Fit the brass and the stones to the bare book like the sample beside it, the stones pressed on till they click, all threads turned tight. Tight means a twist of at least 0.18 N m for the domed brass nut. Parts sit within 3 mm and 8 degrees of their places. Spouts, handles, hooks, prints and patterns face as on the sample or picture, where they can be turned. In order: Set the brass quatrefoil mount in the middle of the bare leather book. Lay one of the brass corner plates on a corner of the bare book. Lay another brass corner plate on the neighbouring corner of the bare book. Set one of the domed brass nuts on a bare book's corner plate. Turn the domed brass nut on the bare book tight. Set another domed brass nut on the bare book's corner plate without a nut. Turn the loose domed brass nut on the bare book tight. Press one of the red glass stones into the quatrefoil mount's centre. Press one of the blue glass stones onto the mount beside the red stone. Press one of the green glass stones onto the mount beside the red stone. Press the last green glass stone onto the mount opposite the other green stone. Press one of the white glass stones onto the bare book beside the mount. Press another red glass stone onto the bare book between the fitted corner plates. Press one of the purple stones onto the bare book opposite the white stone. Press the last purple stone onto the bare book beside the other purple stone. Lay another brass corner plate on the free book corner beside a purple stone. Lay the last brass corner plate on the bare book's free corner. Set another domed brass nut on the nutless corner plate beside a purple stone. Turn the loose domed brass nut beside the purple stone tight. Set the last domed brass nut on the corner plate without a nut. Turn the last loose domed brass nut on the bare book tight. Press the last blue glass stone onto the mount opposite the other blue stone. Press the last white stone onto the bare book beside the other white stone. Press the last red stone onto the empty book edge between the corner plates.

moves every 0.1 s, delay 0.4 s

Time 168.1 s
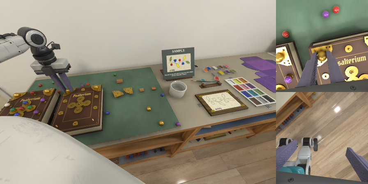C546 R597554249500600500580500440128e622512183 L406606349500600499600500492023e373545283 E527546

L500500500500556499500
L500500500500556499500
L500500500500556500500e501502500
L500500500501556500500
L500500500501557500500
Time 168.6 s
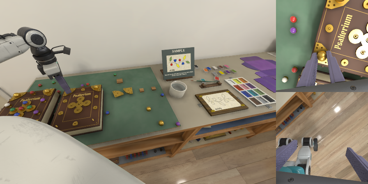C546 R597554249500600500580500440128e622512183 L406606349500600500550500414023e373545282 E527546

L500500500500557500500
L500500500500556500500
L500500500500556500500e501502500
L500500500500556500500
L500500500500556499500
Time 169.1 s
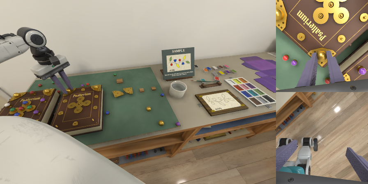C546 R597554249500600500580500440128e622512183 L406606349500600500439500421023e373545282 E527546

L500500500500553499512
L500500500500533500500
L500500500500511500500
hold
L500500500500496500500
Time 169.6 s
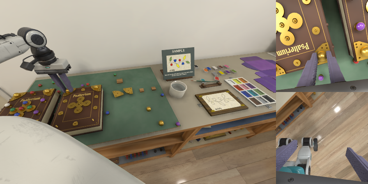C546 R597554249500600500580500440128e622512183 L406606350500600499401500513023e373545283 E527546

L500500500500477500500
L500500500500456500500e501505499
L500500500500446500500
L500500500500444500500
L500501499500444500500
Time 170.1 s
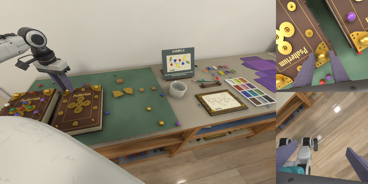C546 R597554249500600500580500440128e622512183 L406606350500600499400500508035e373545283 E527546

L500500500500445500500
L500500500500445500500
L501500501500444500500
L500500500499444500500
L500500500499445500500e501501501
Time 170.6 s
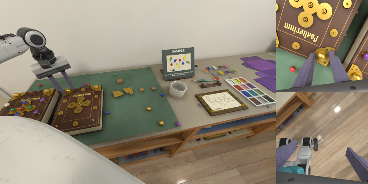C546 R597554249500600500580500440128e622512183 L406606349501600500443500418035e373546282 E527546

L500500500499445500500
L500500500500445500500
L500500500500444500500
L500500500499444500500e502504501
L500500500499445500500
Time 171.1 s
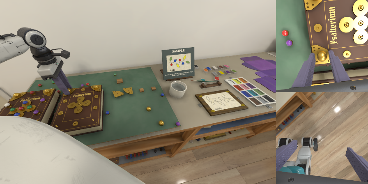C546 R597554249500600500580500440128e622512183 L406606350501600500534500406035e373545282 E527546

L500500500500445500500
L500500500500444500500
L500500500499444500500
L500500500499445500500
L500500500500445500500
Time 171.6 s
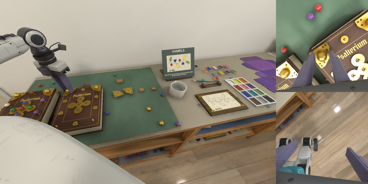C546 R597554249500600500580500440128e622512183 L406606349501600500600499494035e373546282 E527546

L500500500500445500500e501503500
L500500500500444500500
L500500500500444500500
L500500500499445500500
L500500500500445500500
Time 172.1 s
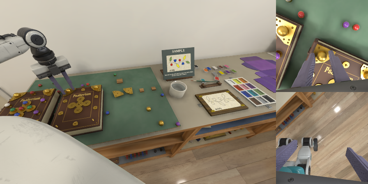C546 R597554249500600500580500440128e622512183 L406606350500600500563500577035e373545282 E527546

L500500500500448500500
L500500500500468500500
L500500500500489500500
hold
L500500500
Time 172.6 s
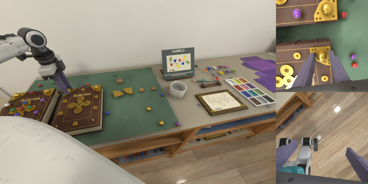C546 R597554249500600500580500440128e622512183 L406606349500600500456500590035e373545282 E527546

L500500500500500500464
hold
hold
hold
L500500500500504500500
L500500500500524500500e501504500
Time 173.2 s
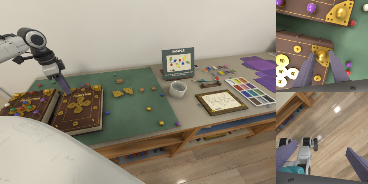C546 R597554249500600500580500440128e622512183 L406606350500600500447500585035e373545282 E527546

L500500500500545500500
L500500500500554500500
L500500500500555500500
L500500500500555500500
L500500500500556500500
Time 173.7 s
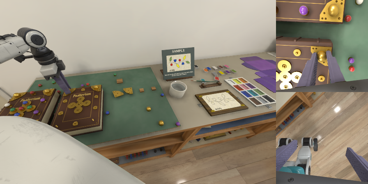C546 R597554249500600500580500440128e622512183 L406606349500600500470500595023e373546282 E527546

L500500500501556500500e501503500
L500500500501555499500
L500500500500555499500
L500500500500556500500
L500500500501556500500
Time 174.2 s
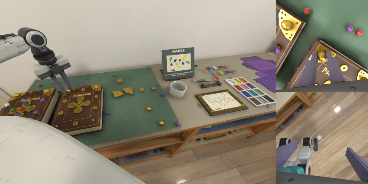C546 R597554249500600500580500440128e622512183 L406606349500600500575500566023e373546282 E527546

L500500500500555500500
L500500500500555500500e501503500
L500500500500556500500
L500500500500556500500
L500500500501556500500
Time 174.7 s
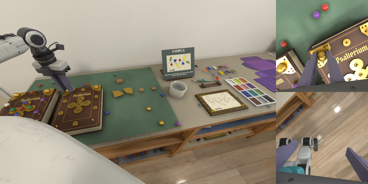C546 R597554249500600500580500440128e622512183 L406606349500600500595500467023e373545282 E527546

L500500500501555499500
L500500500500555500500
L500500500500556500500e501502500
L500500500500556500500
L500500500500555500500
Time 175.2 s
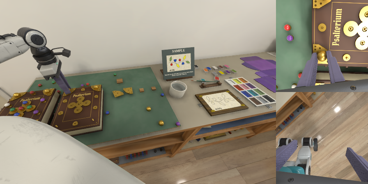C546 R597554249500600500580500440128e622512183 L406606349500600500528500404023e373545282 E527546

L500500500501555500500
L500500500501556500500
L500500500500556500500e501502500
L500500500500556499500
L500500500500552499512
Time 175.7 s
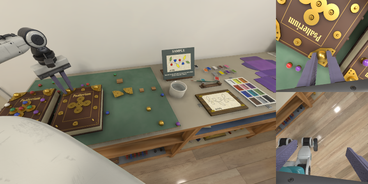C546 R597554249500600500580500440128e622512183 L406606349500600500423500436023e373545282 E527546

L500500500500532500500
L500500500500511500500
hold
hold
hold
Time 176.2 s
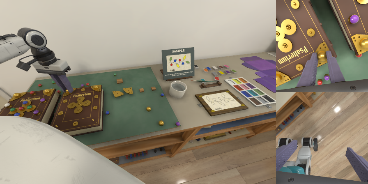C546 R597554249500600500580500440128e622512183 L406606349500600500402500519023e373545282 E527546

L500500500500496500500
L500500500500476500500
L500500500500455500500
L500500500500447500500e501503500
L500500500500445500500
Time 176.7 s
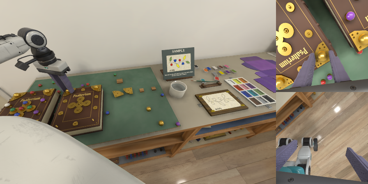C546 R597554249500600500580500440128e622512183 L406606349500600500402500521035e373545282 E527546

L500500500500444500500
L500500500500444500500
L500500500500445500500
L500500500499445500500
L500500500499444500500e502503502
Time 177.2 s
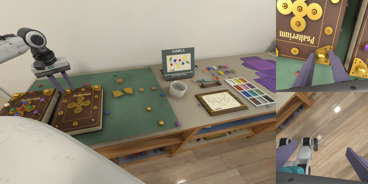C546 R597554249500600500580500440128e622512183 L406606349500600500427500432035e373546282 E527546

L501500500500444500500
L500500500500445500500
L500500500499445500500
L500499501500445500500
L500500500500445500500
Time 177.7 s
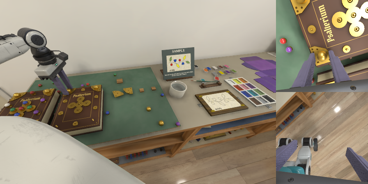C546 R597554249500600500580500440128e622512183 L406606350501600500524500403035e373546282 E527546

L500500499499444500500
L500500500499444500500e501501501
L500500500500445500500
L500500500500445500500
L500500500500444500500
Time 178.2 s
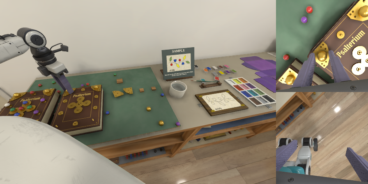C546 R597554249500600500580500440128e622512183 L406606350500600500593500463035e373545282 E527546

L500500500500444500500e501501501
L500500500499445500500
L500500500500445500500
L500500500500444500500
L500500500500444500500e501502500
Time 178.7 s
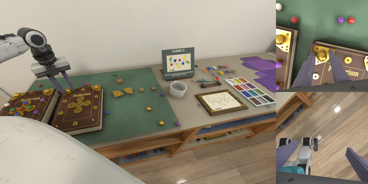C546 R597554249500600500580500440128e622512183 L406606349500600500571500571035e373545282 E527546

L500500500500445500500
L500500500500449500500
L500500500500468500500
L500500500500489500500
hold
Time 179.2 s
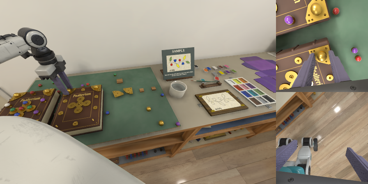C546 R597554249500600500580500440128e622512183 L406606350500600500484500599035e373546283 E527546

L500500500500500500500
hold
L500500500500500500464
hold
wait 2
L500500500500504500500
